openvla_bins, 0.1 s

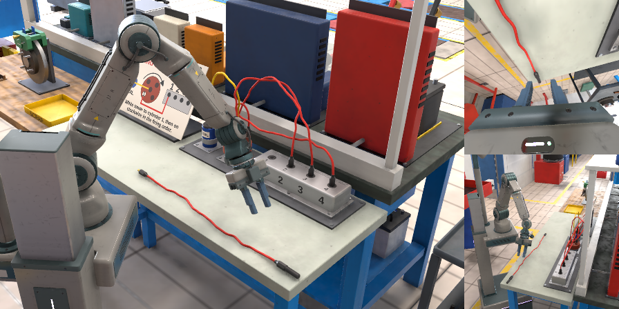R 78 143 1468, 36 93 10, 81 -37 46, 36. Base. Camera 983, 1 -87 -49

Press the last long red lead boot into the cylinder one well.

134 145 123 115 125 122 84 128 128 128
